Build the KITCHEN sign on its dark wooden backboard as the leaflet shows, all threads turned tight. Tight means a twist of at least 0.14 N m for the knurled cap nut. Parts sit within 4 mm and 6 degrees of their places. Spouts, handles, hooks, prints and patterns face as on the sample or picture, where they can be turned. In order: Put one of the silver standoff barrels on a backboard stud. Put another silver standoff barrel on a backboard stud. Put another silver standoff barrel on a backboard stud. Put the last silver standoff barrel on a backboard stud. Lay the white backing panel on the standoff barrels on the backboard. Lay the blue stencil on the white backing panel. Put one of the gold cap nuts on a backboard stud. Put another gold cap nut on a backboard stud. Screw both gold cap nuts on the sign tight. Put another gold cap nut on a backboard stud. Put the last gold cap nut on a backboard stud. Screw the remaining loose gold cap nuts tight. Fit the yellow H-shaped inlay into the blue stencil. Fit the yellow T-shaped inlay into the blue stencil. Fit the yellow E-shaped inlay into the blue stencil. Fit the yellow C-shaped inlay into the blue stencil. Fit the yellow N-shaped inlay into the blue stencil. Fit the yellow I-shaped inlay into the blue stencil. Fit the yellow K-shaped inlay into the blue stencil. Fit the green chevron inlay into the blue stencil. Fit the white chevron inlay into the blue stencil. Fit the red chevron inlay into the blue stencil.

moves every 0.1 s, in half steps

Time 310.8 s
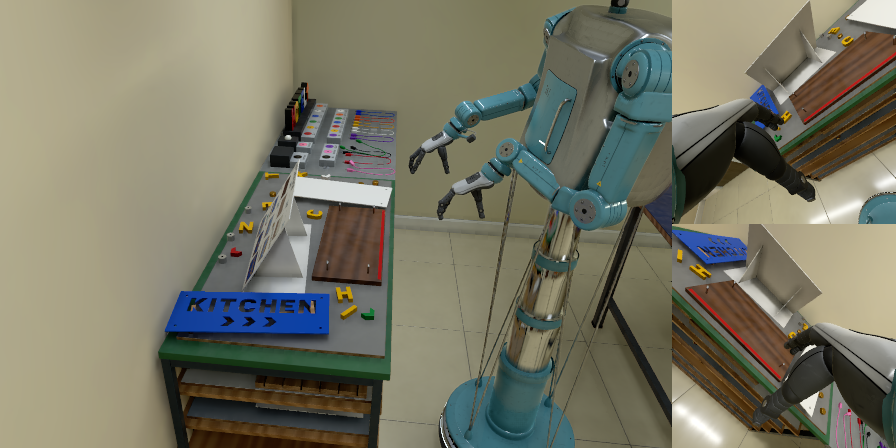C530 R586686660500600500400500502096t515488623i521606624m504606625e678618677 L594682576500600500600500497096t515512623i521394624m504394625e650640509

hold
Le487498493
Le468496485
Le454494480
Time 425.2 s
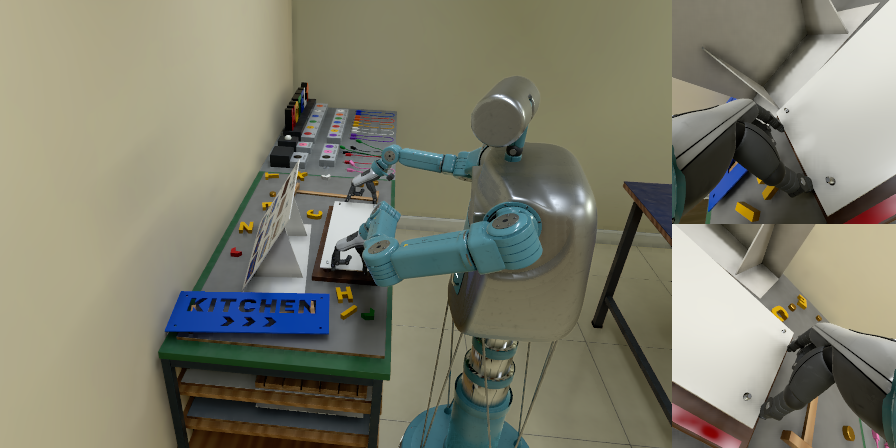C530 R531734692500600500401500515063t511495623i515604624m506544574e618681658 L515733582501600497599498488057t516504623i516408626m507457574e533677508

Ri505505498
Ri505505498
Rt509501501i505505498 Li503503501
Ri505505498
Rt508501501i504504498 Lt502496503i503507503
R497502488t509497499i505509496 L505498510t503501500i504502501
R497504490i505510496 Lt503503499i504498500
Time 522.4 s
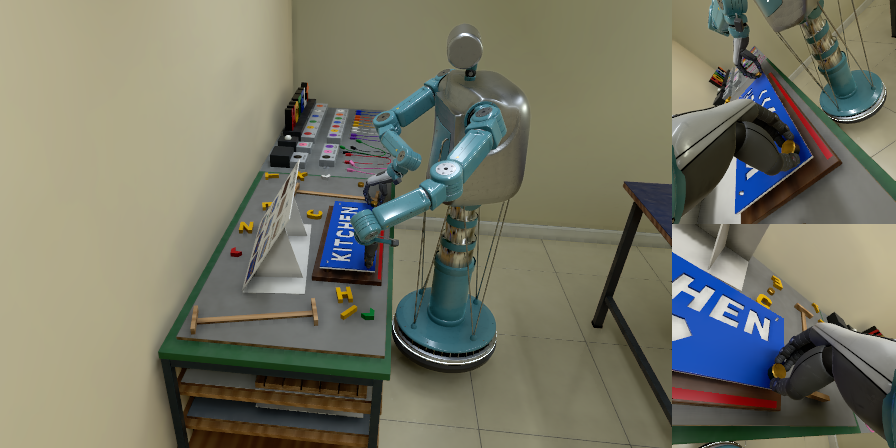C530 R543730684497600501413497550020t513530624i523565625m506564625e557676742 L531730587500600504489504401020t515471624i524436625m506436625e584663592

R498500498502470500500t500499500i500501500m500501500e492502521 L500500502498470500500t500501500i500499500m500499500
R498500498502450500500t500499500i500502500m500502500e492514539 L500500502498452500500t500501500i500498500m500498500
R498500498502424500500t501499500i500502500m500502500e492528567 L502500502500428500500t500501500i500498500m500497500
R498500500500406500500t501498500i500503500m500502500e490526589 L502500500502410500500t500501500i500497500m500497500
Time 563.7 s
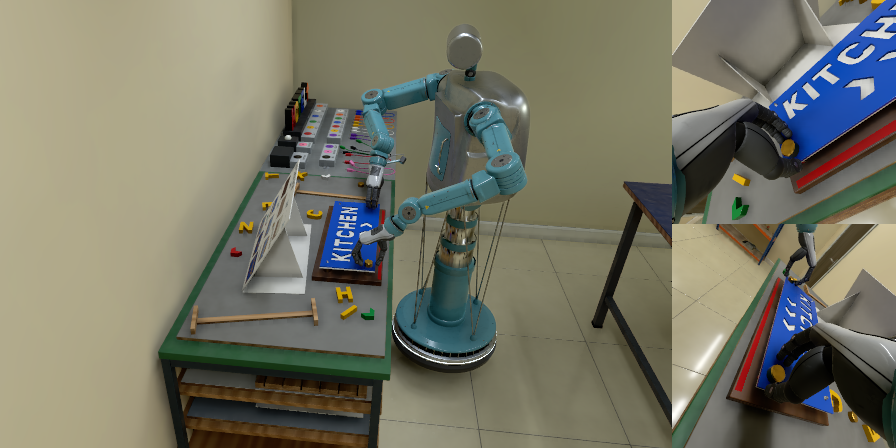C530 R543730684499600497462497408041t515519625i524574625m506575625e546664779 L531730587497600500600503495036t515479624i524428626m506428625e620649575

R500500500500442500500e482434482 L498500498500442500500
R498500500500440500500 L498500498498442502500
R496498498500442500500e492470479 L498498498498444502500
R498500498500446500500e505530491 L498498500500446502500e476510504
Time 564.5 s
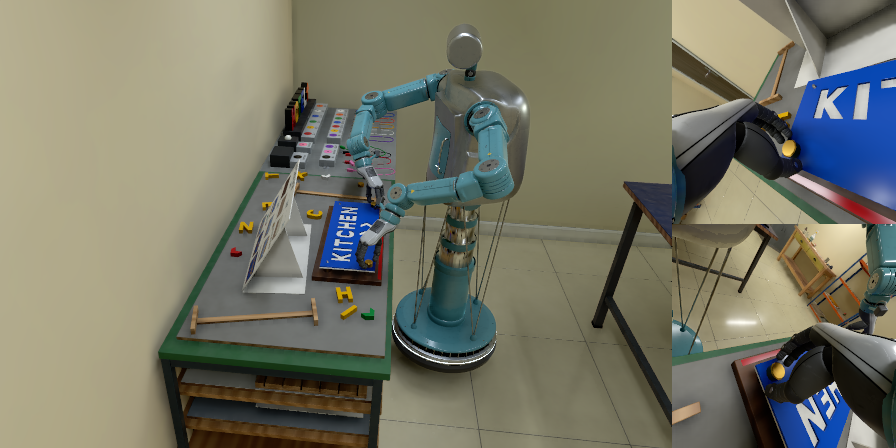C530 R542730684501600498552498414041t515519625i524574625m506575625e546666770 L531730587497600497570504571036t515479624i524428626m506428625e611654577

R502500498500396500500 L500502500500472500500
R500500498500400500500
R502498498500416500500
R502498500500440502500
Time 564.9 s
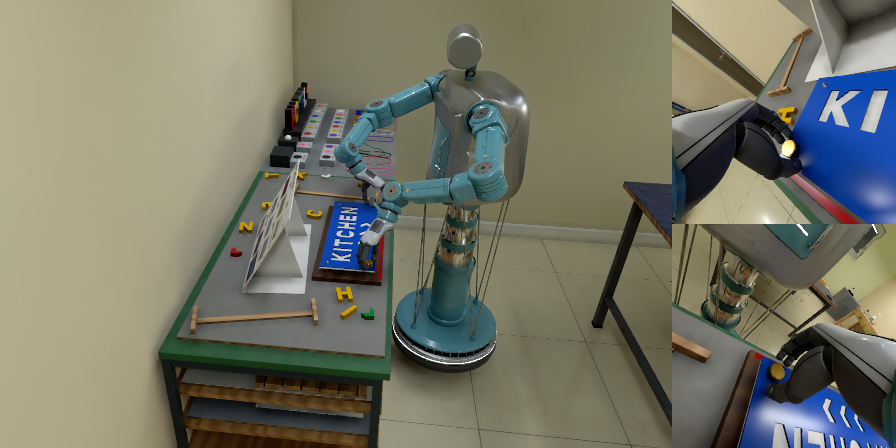C530 R543730684504600498594496467041t515519625i524574625m506575625e550667748 L531730587497600497561504579036t515479624i524428626m506428625e609656578

R498500502500468502500
hold
hold
hold
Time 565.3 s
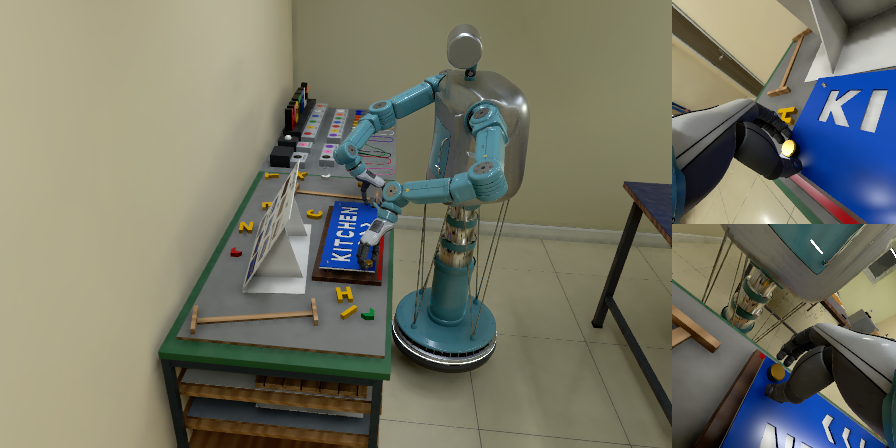C530 R543730684504600499598496480041t515519625i524574625m506575625e552666743 L531730588498600497561504579036t515479624i524428626m506428625e609656578

R500500498502506502500t500502500i500499500m500498500 L502498500500504498500t501498500i500503500m500501500
R500500496502514502500t500508500i500494500m500493500 L500498500500512498500t501492500i500507500m500507500
R500500498500530502500t500513500i500489500m500488500 L500500500500530500500t500488500m500512500
R500502500500550500500t500512500i500489500m500488500 L500500500500548500500t500490500i500507500m500505500
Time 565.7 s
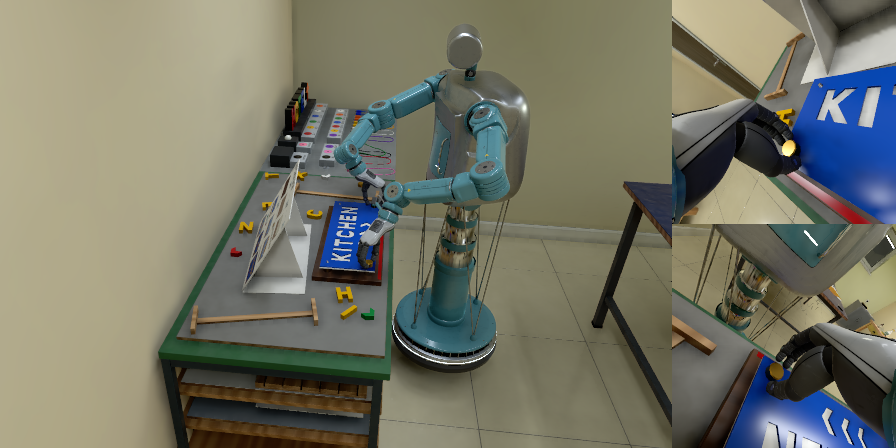C530 R543730683503600499596497473033t515523625i524571625m506570626e551667747 L531730587498600497566503575028t515475624i524433626m506432626e611655578

R500502502500574500500t501504499i500498500m500498499 L502500500500572500500t500501500i500506500m500506500
R500500502500590500500t502513495i499496498m500496497e482510608 L502502500502586500500t501489496i499507498m500506497
R500500502498584500500t504525490i498490496m499492495 L502502500502580500500t502477492i498511496m499512495
R502498500498568498500t504530487i498486495m499487494 L502500500500564500500t503471488i497514494m499514493
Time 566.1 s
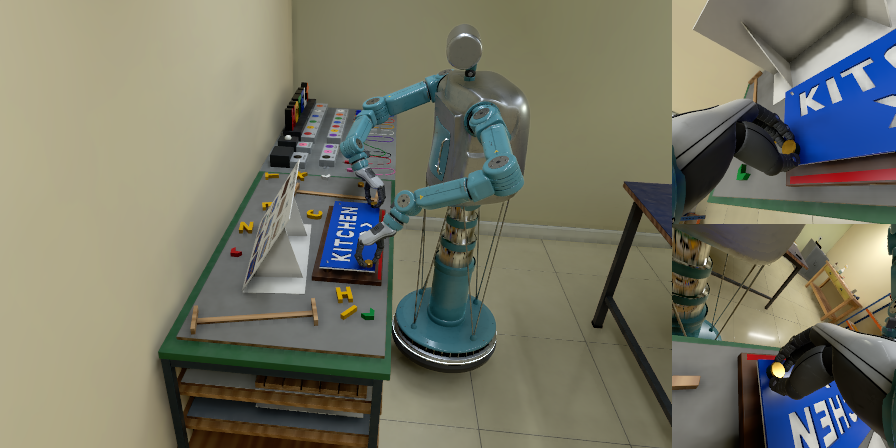C530 R542731684501600499564498423019t514531623i524566625m506563624e547669766 L531730587498600499596503526019t516471624i524437626m506436625e618650576

R504498498498558498500i498485495 L502500500500556500500t503471489
R504498496500556498500t505529488i497484495m500488495e496484539 L500500500500554500500t503471488i497515494m500515493
R504498496500552500500 L500500500500552500500t503471488i498516494
R504498496500550500500 L500500498500548500500
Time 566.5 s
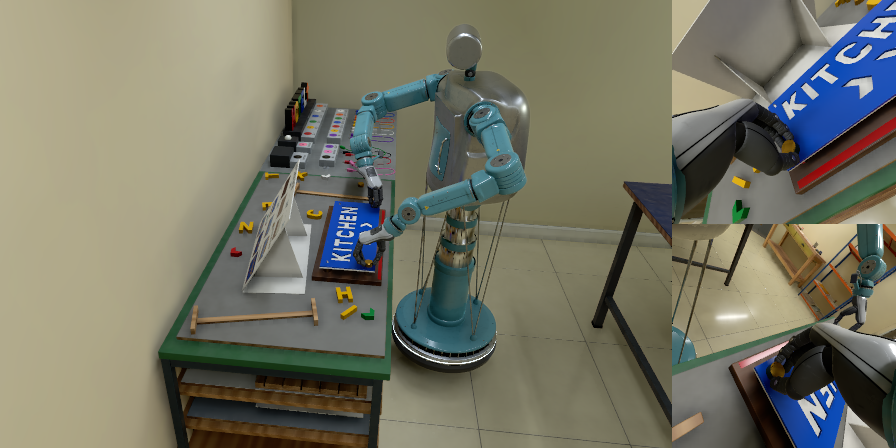C530 R542731684501600498528498404017t513531624i524565625m506561623e546666775 L531730587497600500599503488018t516470624i524437625m506436625e619649575

R506498495500550500500t506531487i498485495e506510524 L500500498500548500500t503472489i498515495
R506498495498552498500e516538523 L500500500500550500500t502473489i497514495m499514493
R506498495498560500500e528562519 L500500500500560500500t502474490i497513495m499513494
R504498496500568500500t508530488i498486496m499490496 L500498500502568502500t502475491i497513496m499512495
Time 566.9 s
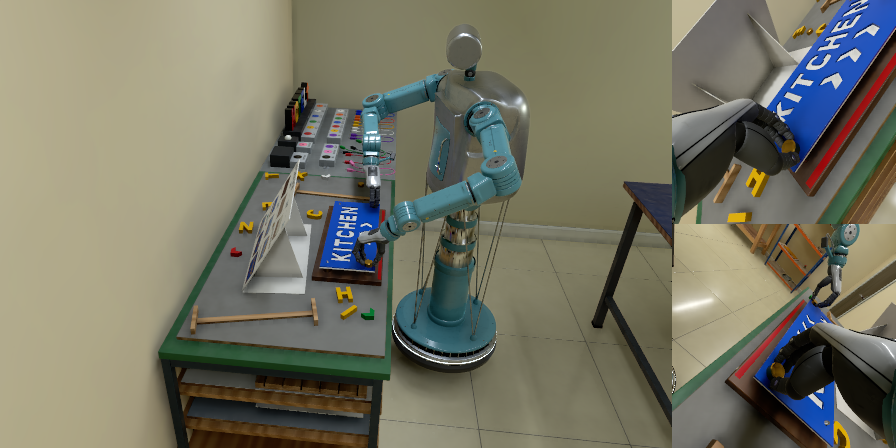C530 R542731684500600498490498401017t512531624i524564625m506561624e549672781 L531730587498600500588502453018t516470624i524437625m506437625e616651576

R503500494500578500500 L500498500502576502500t502476491
R503500494500592500500t508529489i498487496 L500500500500588500500
R503498492500602502500t508528489m500491496 L498500500500598500500
R501498492500606502500 L498500500500600500500t501477492
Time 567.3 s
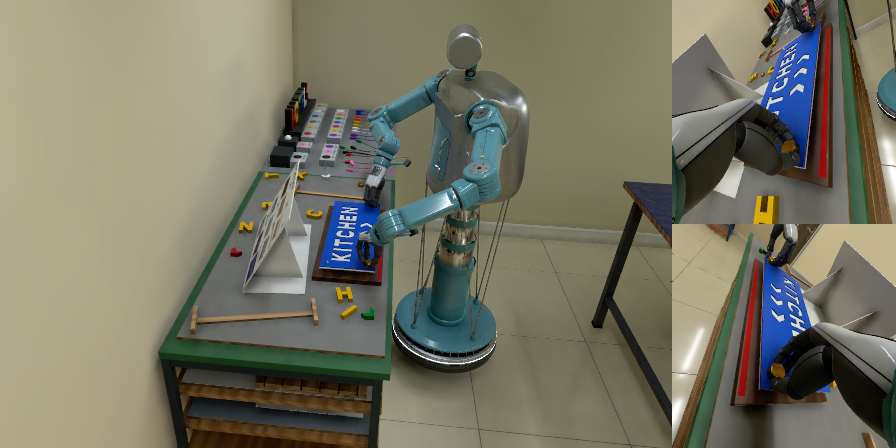C530 R543731685499600499433498426017t512530624i524564625m505561624e556685777 L531730587498600502545503411018t516470624i523436626m505437625e603658580

R501498492500606502500t508527490i498488496m500492497 L498500500500594500500i498513496m501511495
R499498492500606502500t508526490i498489496e539540402 L498500502500578500500
R499498490500606500500e522510395 L500500502500556498500
R499498490500606500500t509526490e504476395 L500500502500530498500
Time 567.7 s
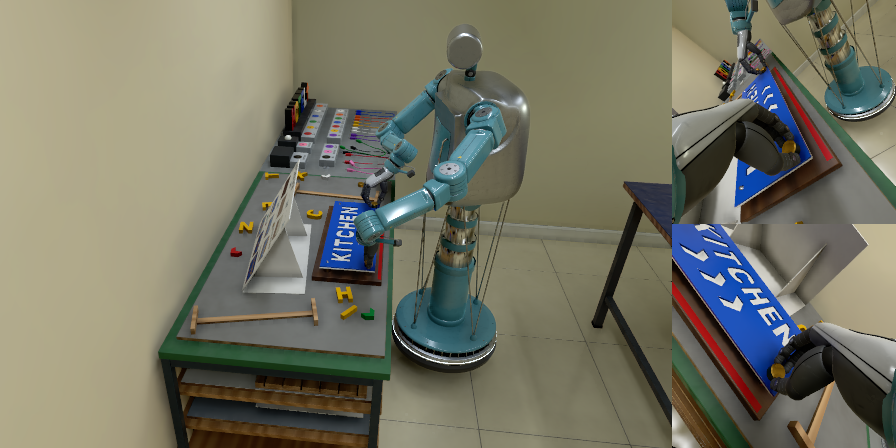C530 R543731685499600499400499492018t512530624i524564625m505561624e563693759 L531730587499600504491504400019t516471624i523437626m506437625e585663591

R501498490500598502500e483442399 Lt500477491i499511496m499510495
R499498490502582502500e466414415 L500500500
R497498492502558502500e470420437 Lt501478492i499510496m500510496
R495496492500530502500t510528489i498487496m501490495e487454463 Lt502474490i498511496m500511495
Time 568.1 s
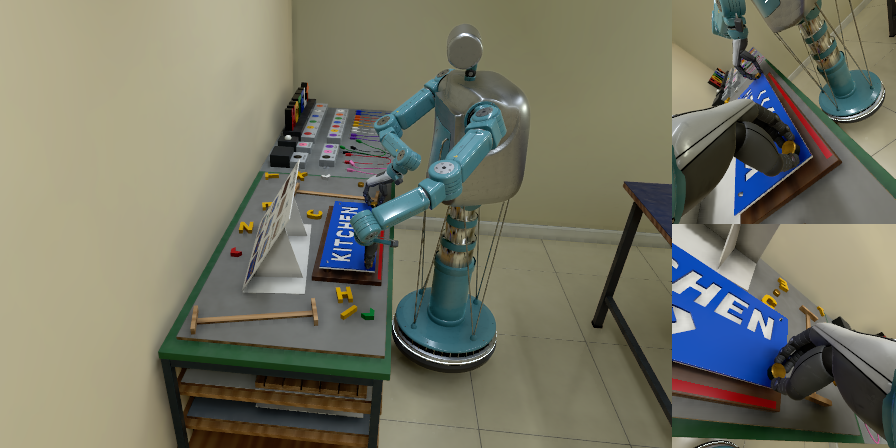C530 R543731684498600501412498548018t512531623i524564625m505562624e558679744 L531730587499600504487504401018t515471624i524438625m506437625e583663592

Lt503472490i497512496m500512495
R495498492500502500500 Lt503472489m499513494
hold
Rt509524491i498488496m500491496 Lt502476491i498511496m500511495
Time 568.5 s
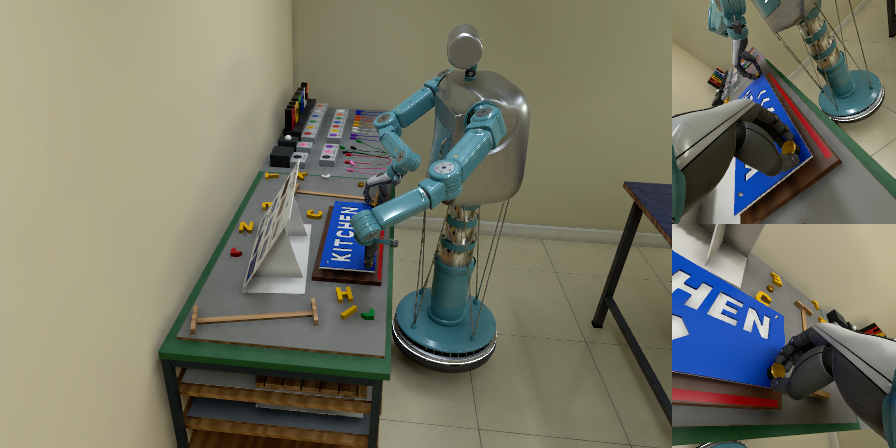C530 R544731684498600501415498552018t512531623i524565625m506562624e558678742 L531730587500600503487503401018t515471624i523437625m506437625e583663592

R495498494500496500500t504510498i499495499m500496499 L498498502500496498500t501490497i500505498m500505498
R495498494500490502500t500499500i500501500m499500500 L500498502500490498500t500501500i501500500m501500500
R495498494500472502500t500499500m500501500 L500500500500474500500t500501500i500499500m500499500
R498498496500454500500t501499500i500502500m500502500e487502533 L500500498500456500500t500501500i499498500m500498500
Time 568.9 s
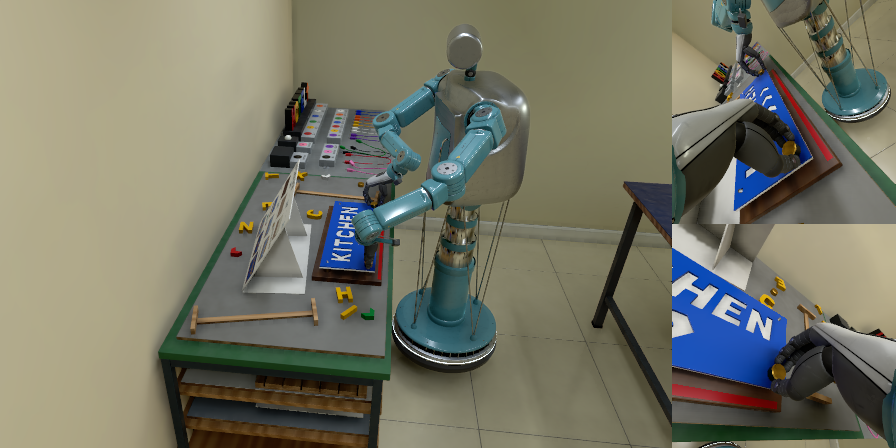C530 R543731684497600500410497544021t510528624i523566625m505563625e556677744 L531730587500600503496503400022t514473624i524437625m506436625e586662590

R498498498502430500500t502499500i500503500m501502500e490522561 L500500498500432500500t500501500i499497500m500497500
R498500498502408500500t502496500i500505500m500504500e492530583 L502500500500414500500t500504500i500495500m500495500e599472447
R498500500502398500500t503490500i500509500m501510500e487514596 L502500500500402500500t500506500i500492500m500494500
R498500502500396500500t504490500i500506500 L502500500500400500500t501504500i500494500m500495500
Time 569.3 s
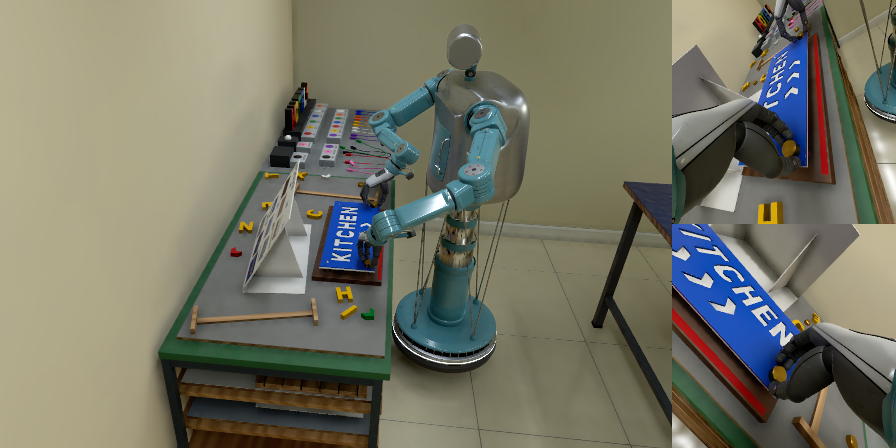C530 R543730684498600500401498486032t512524624i523571625m506569625e554681760 L531730587499600502551502414031t514477624i524431625m506431625e604658580

R498500502500406500500t503494500 L502500500500410502500i500497500
R500500502500420500500t502499500m500501500 L502500500500422502500
R500500500500430500500e481460550 L502502500500432500500
R498500500500438500500t500501500 L502500500500440500500
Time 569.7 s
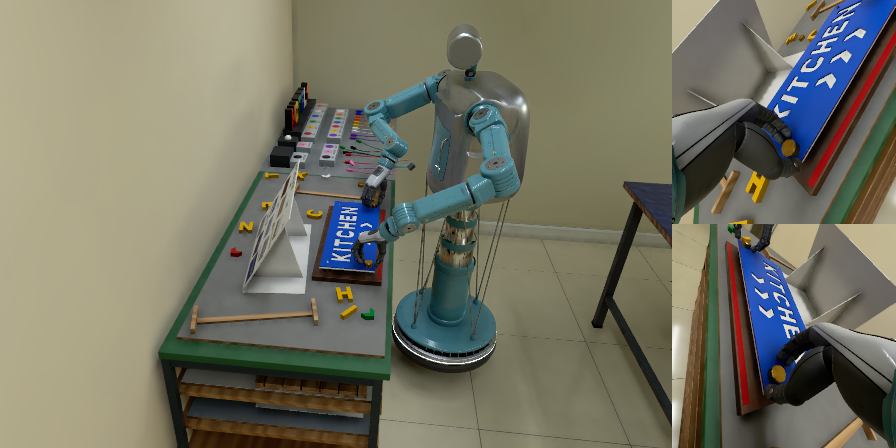C530 R543730684498600499427497431041t515518624i524574625m506574625e549674774 L531730587498600500590502456035t515478624i524428625m506428625e617651576

R498500500498446500500 L500500502500446502500
R500500500500450498500 L500500502502450502500
R500500500500450498500 L500500500502452500500
R498500500500446498500e484448503 L498500500500450500500
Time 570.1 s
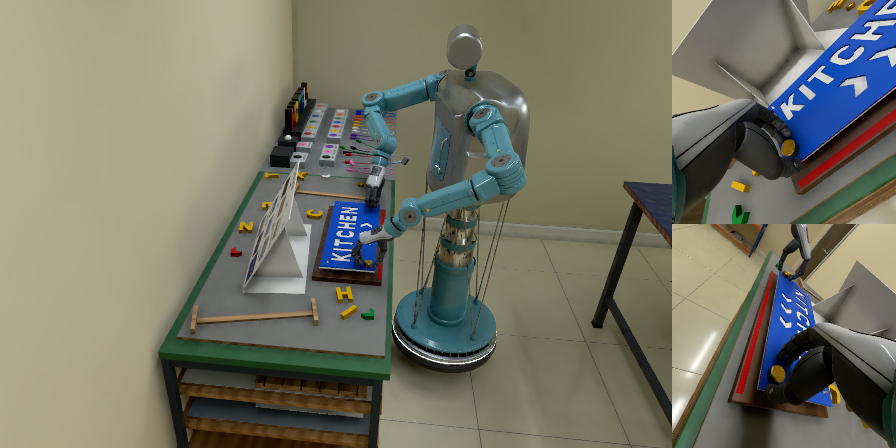C530 R543730684499600498454498411041t515518624i524574625m506574625e547667778 L531730587497600500599503487036t515478624i524428625m506428625e620649575

R498500500500442500500 L498500500500444500500
R500500500500440500500 L498500500500440500500
R500500500500440500500 L498500498500440502500
R496498498500442500500e496488482 L498498498498442502500
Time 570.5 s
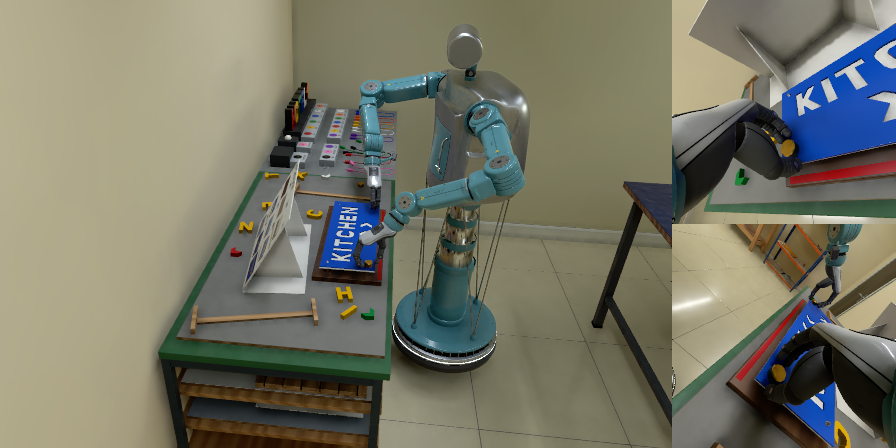C530 R543731684500600498500498400041t515519624i524574625m506574625e544655775 L531730588497600499595503531036t515478624i524428625m506428625e618650576

R498498498500444500500e507538493 L498498498498444500500
R504500500500442498500e513566493 L500500502500446500500
R502502502500432500500e518568474 L500500502500446500500
R500502500500414500500 L500500500500446500500
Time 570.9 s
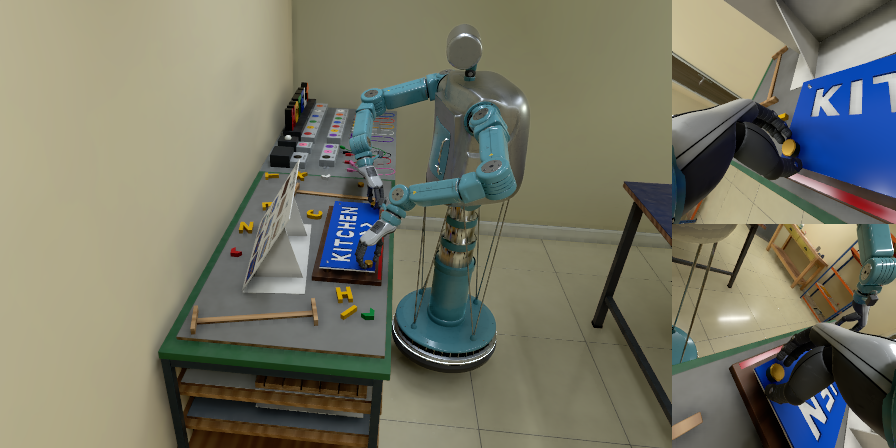C530 R543730684501600498541498409041t515519624i524574625m506574625e546665772 L531730588498600498575503566036t515478624i524428625m506428625e613655577

R500500500500400500500 L498500498500458500500
R502500498500394500500 L500502498500478500500
R502500498500404500500
R502498500500422500500 L502500500
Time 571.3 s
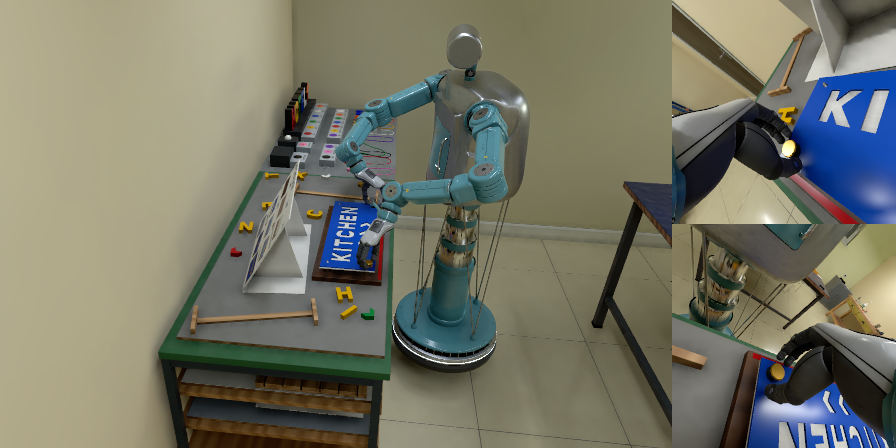C530 R543730684503600499591496458041t515519624i524574625m506574625e549667752 L531730587498600497561504579036t515478624i524428625m506428625e609657578

R500498502500448502500
hold
R498502500502494502500
hold
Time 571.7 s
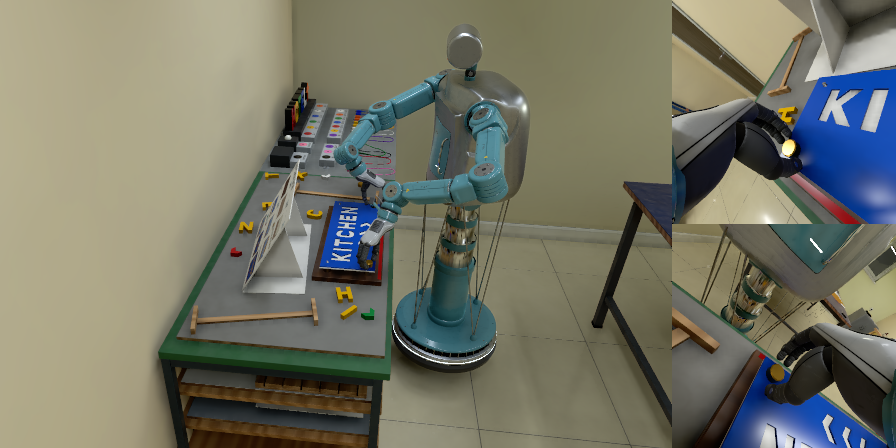C530 R543730684503600499598497480041t515519624i524574625m506574625e552666743 L531730587498600497561504579036t515478624i524428625m506428625e609657578

hold
R498500500500504502500t500502500i500498500m500498500 L500500500500504500500t500497500i500503500m500503500
R498500500500512502500t500508500i500493500m500493500 L500500500500512500500t500492500i500508500m500509500
R500500500500530500500t500511500i500489500m500489500e484500542 L502500500500530500500t500496500i500504500m500503500
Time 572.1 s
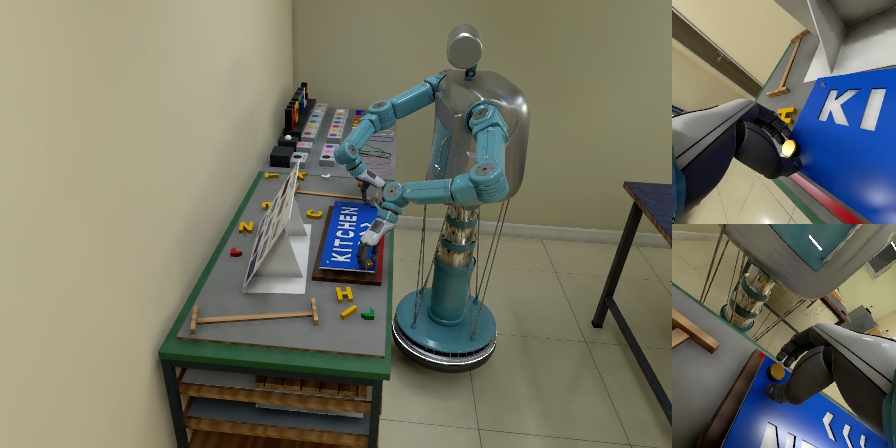C530 R543730684502600500597498476036t515521624i524572625m506572625e551666744 L531730587498600497564504577030t515476624i524431625m506431625e610656578

R500500500500550500500t500511500i500489500m500489500 L502500500500548500500t500491498i500504499m500504498
R498500500500576500500t500501500i500499500m500499500 L500500500500572500500t500500501i500502500m500503500
R498500500498592500500t501510497i499496498m500497498 L500500500500588500500t500502500i500504500m500504500
R500500502498584500500t503522492i498490496m499492496e489500593 L500500500502580500500t500496499i500502499m500501499
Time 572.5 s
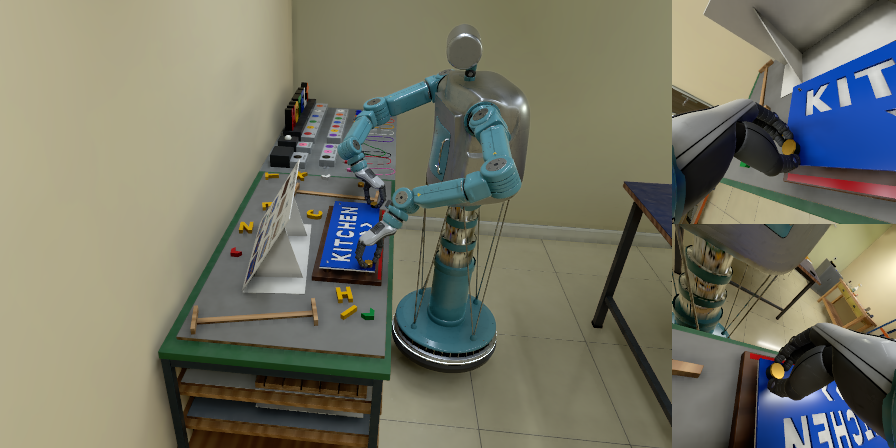C530 R542730684501600499574498433022t515528624i524566625m506564624e547668762 L531730587497600498592503539023t515473624i524434625m506435625e618651576

R502498500498566498500t503529488i498485495m499487494 L502500500502564500500t501482494i499508497m500507496
R502498498500558498500 L502500500502556500500t503471489i498513495m499512494
R502498498500556500500t504529489i498483495m500488496 L500500500500554500500t503471488i498514495m499514494
R502498498500554500500m500489496 L500498500500552500500t503472489i498515495m499515494
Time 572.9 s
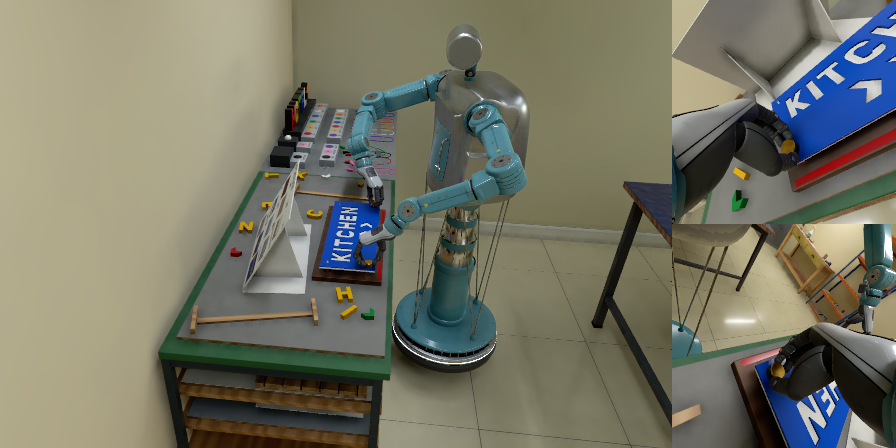C530 R542730684501600498537498407018t514531623i524565625m506561623e546666774 L531730587497600500600503497018t516469623i524436624m506435624e620649575

R502498498498550500500 L500498498500548500500
R504500498498548500500t505529488e502498522 L500500498500548500500
R504500498500552500500e512528521 L500500500500550500500
R504500496500562498500e526566520 L500500500500560500500
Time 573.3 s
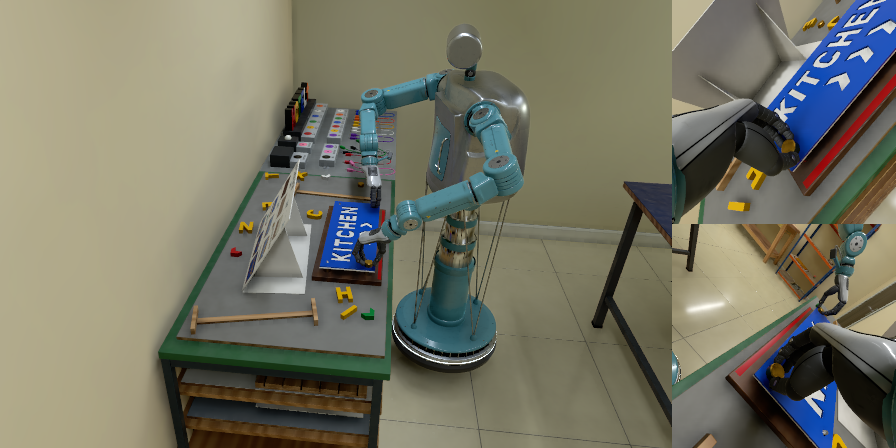C530 R543730684500600498502498400018t513530623i524564625m506561624e547666779 L531730587498600501593503463018t516469623i525436624m506436624e617651576

R504500496500572500500t506528489i497486495m500490495e533580513 L500498500500570502500
R504500496500582500500 L500498500500580502500
R502500496500594500500t507527490i498487496 L498500500500590500500
R502500496500602500500m499490496 L498500500500598500500
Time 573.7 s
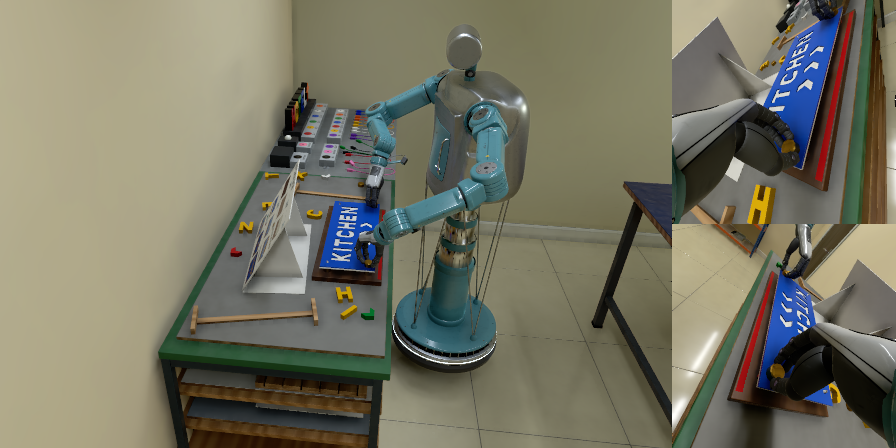C530 R543730684499600498447498415018t513530624i524563625m506562624e553681779 L531730587498600502559503419018t516469623i525436624m506436624e608657579

R501500494500606502500 L498500502500602500500e392532548
R501500494500608502500t507526490m499491496e530540413 L498500502500594500500
R499500494500608502500 L500500502500576498500
R499500494500606500500t509525491i497489496e527516397 L500498502500552498500
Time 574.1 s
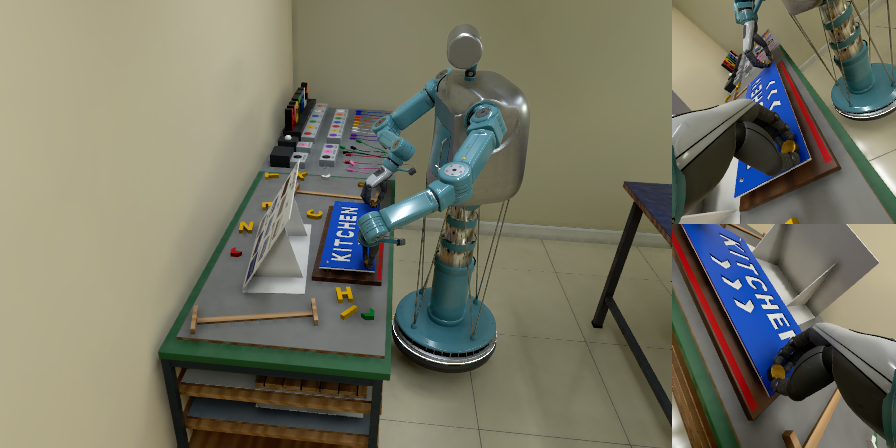C530 R543730684498600499403498475018t511529624i524562625m505561624e560691764 L531730587499600504499504400018t516470624i524437624m506436624e587663589

R499500494500606500500e514490396 L500498502500526498500
R499498494502598500500e491450402
R499498494502580502500t512526490e470420416
R500498496502556502500e472424440
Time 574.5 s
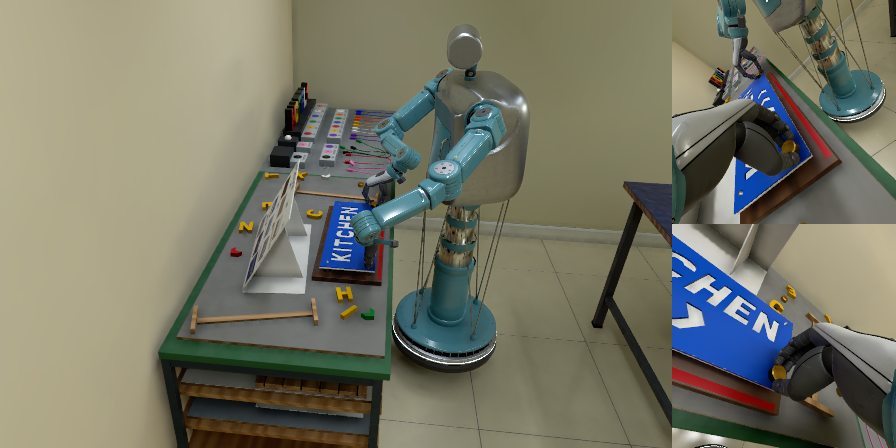C530 R543731684498600500409498541018t509530623i523562625m505563624e559682746 L531730587500600504487504401018t516470624i524437624m506436624e583663592

R500500500500500500500t515527490i498489496m500488495e500500500 L500500500500500500500
Lt502471488i497513496
hold
hold
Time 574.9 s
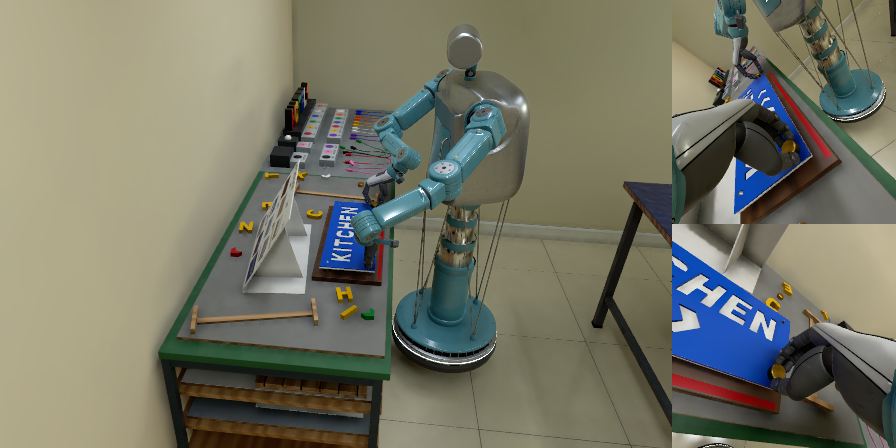C530 R543730684498600500408498540018t512530623i523563625m505563624e559683746 L531730587499600504488504401018t516469624i524437625m506436624e583663592

hold
Rt513528489i498487495m500488494
R497500494502508500500e497486484
R497498494504514502500t513529488i498486495m500487494e493472472
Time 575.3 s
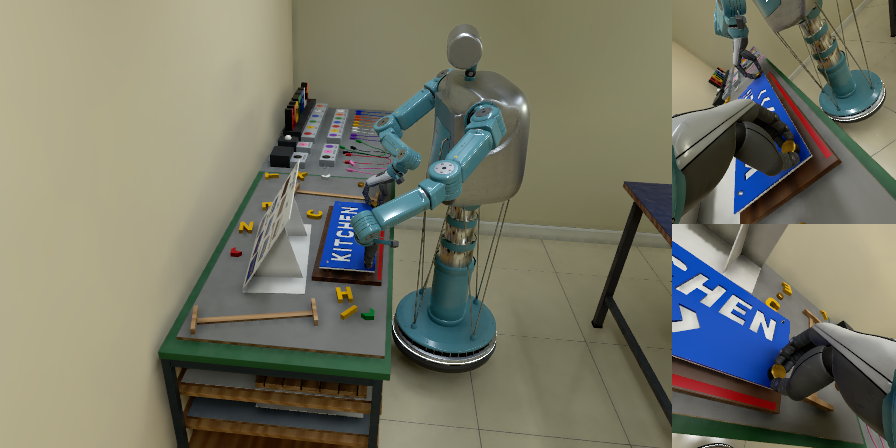C530 R543731684498600500409498542018t511530623i523563625m505563624e559682746 L531730587500600504488504401018t516470624i524437625m505436624e583663592

R497496494504516502500t514530487e495472472
R495496494502514500500i498486495
Rm500486494
Ri497485495
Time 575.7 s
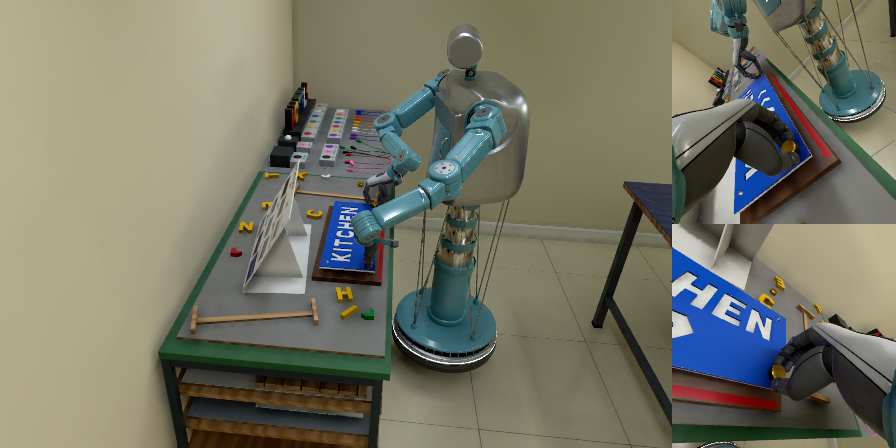C530 R543730684497600502413497549018t511530623i524563625m505563624e558678743 L531730587500600504488504401018t516470624i524437625m505436624e583663592

hold
hold
R500500500500500500500t515530487i498486495
hold
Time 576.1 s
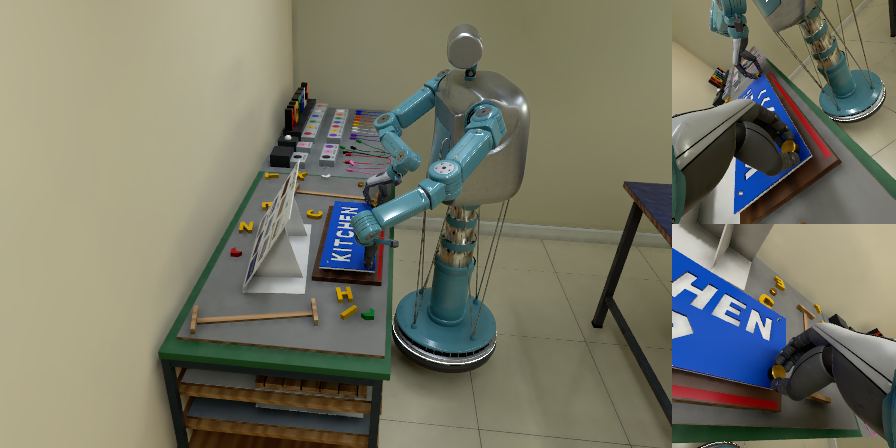C530 R543730684497600501413497548018t512530623i523563625m505563624e558679743 L531730587500600504488504401018t516469624i524437625m505436624e583663592

hold
hold
R500500500500500500500
hold
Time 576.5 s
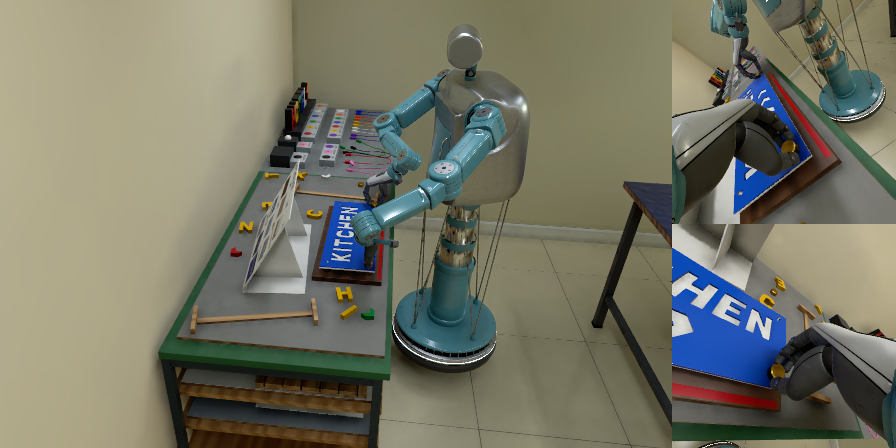C530 R543730684497600500412497548018t513530623i523564625m505562624e558679744 L531730587500600504487504401018t516469624i524437625m505436624e583663592

Rt515530487i497484494m500487494
hold
hold
R496498496502498496500t507516495i499491497m500493497 L500500502500496498500t500485495i499507498m500507497
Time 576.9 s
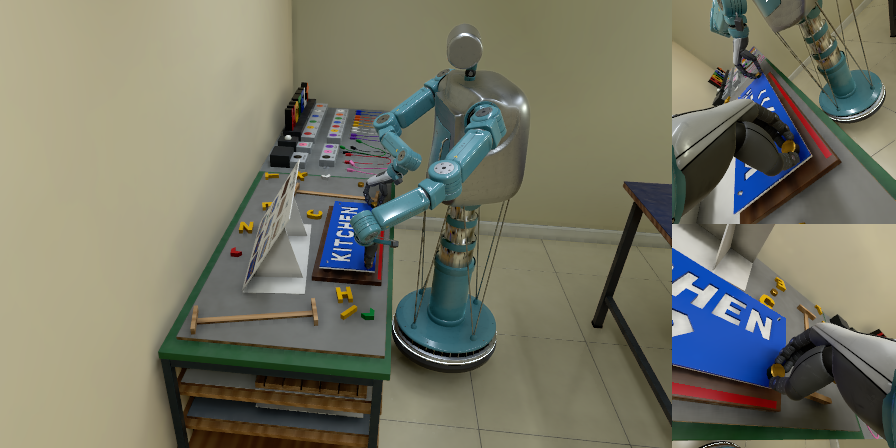C530 R543730684497600501412497547018t515530624i523564625m506562624e558679744 L531730587500600504488504401018t515470624i524437625m505436624e583663592

R493498493499496494500t499500500i501500500m499500500 L500498504500488498500t500499500i500501500m500501500
R495498492499492494500t499499500i501501500m500501500 L500498504500470498500t500501500i500499500m500499500
R497498494500490498500t500499500i500502500m500501500 L500500502500452500500t501500500i500498500m500498500
R498498496502488500500t501499500i500503500m501502500 L500500500500428500500t501500499i500497500m500497500
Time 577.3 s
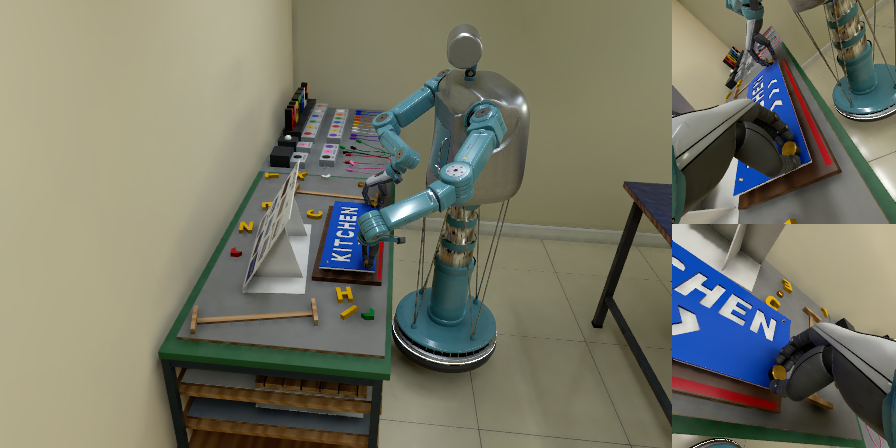C530 R543730684500600500409500542023t512527624i523565625m505565625e557678745 L531730587500600503514503401023t515474624i524436625m505435624e590662587

R498498498502486500500t501498500i500503500m500502500 L500500498500410500500t501500499i500496500m500497500
R500494500502486500500t502492500i500509500m501509500 L502500500500402500500t501505499i500494500m500494500
R500490502500486500500t502491500i500507500m501511500 L502500500500402502500t500506500
R500482502500488500500t502494500m501507500 L502498500500410502500t500504501i500496501m501496501
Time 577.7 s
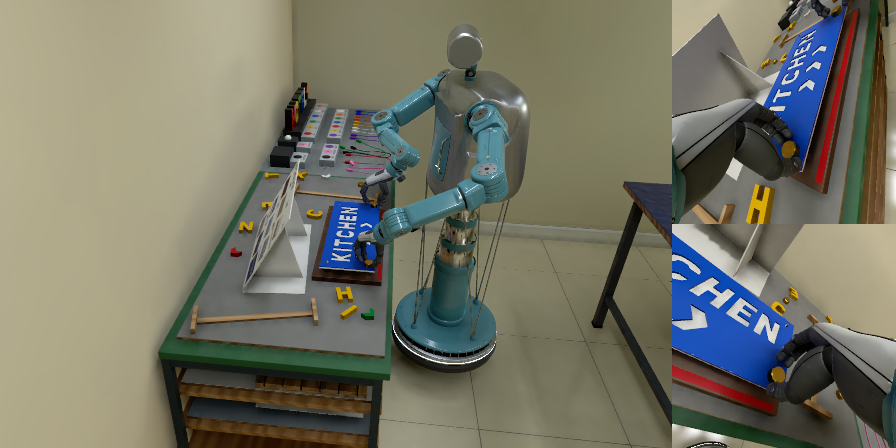C530 R543729683500600500405500532039t514520624i523573625m506575625e555677747 L531730587498600502573502432034t515478623i524430625m506429625e610657578

R498474500502490500500 L502500498500422502500
R500472500502492500500m500499500 L502500498500432502500
R500482500 L502500500500440500500
L500500502502448500500
